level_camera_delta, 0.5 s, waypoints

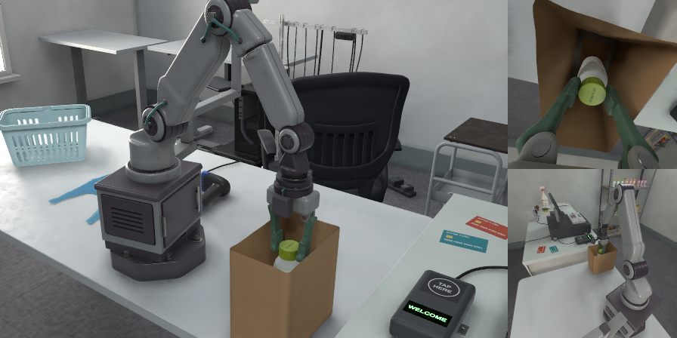R 74 519 834, -1 100 1, 81 1 -58, 39. Camera 699, 1 40 92, 100 -1 0

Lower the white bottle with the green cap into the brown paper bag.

R500546500499500500490
